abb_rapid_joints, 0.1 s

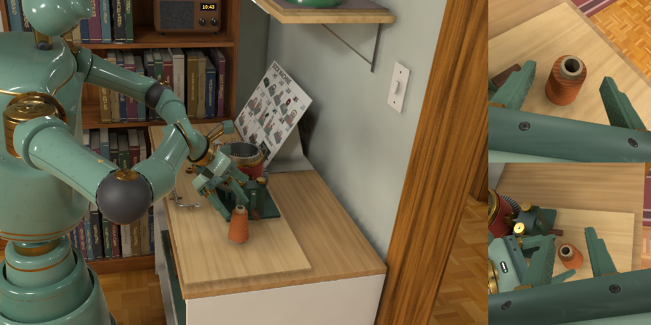R joints 96 60 -93 130 59 -67 -98, 531 -176 240, 71 29 -65, 37 -93 -1, 35. L joints 75 11 -92 92 41 -53 -114, 538 -126 110, 53 -58 -62, -74 -67 0, 76. Torso joints 285. Base. Camera 282 -1269 882, 20 85 -48, 98 -20 6
T_ROB_R: MoveAbsJ [95.9,59.8,-93.3,130.4,59.5,-66.9,-97.7], vmax, fine, tool0;
T_ROB_R: g_MoveTo 35.5;
T_ROB_L: MoveAbsJ [75.0,11.2,-91.6,92.1,41.1,-53.4,-113.6], vmax, fine, tool0;
T_ROB_L: g_MoveTo 75.7;
Set_torso [285.2];
Set_base [0.0,0.0,0.0];

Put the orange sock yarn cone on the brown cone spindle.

T_ROB_L: MoveAbsJ [73.8,9.5,-92.2,88.1,39.4,-50.7,-114.7], vmax, fine, tool0;
Set_base [-0.2,0.0,0.0];
